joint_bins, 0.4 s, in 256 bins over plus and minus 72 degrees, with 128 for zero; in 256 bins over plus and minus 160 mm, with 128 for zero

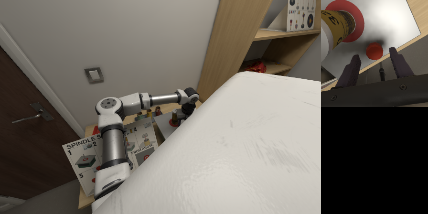R joints 20 96 93 101 85 85 -77, 410 -486 178, 1 -2 -100, -70 -71 1, 54. Torso joints 685. Base. Camera 227 -62 705, 51 -56 -66, -74 -67 0

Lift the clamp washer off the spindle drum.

119 139 117 140 135 124 137 149 128 128 128 128
